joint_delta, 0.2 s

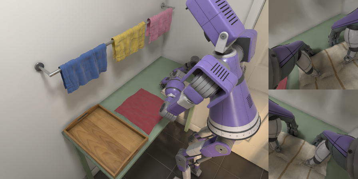R joints 4 37 -4 119 31 -61 26, 381 -238 19, -5 21 -98, 100 -1 -5, 66, tips 15 6 125, 21 89 126, 4 87 125, -12 87 122. L joints 45 5 -69 99 -4 -82 75, 382 -132 20, -4 -20 -98, -100 0 4, 68, tips 15 -5 125, 21 -89 126, 4 -86 125, -12 -87 122. Torso joints 482. Base. Camera -116 832 972, 49 -55 -68, -76 -65 -2

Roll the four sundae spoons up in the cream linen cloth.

R488497505503493519497493t500504500i500497500m500495500r500495500 L498502494503486503506495t500499500i500503500m500505500r500505500
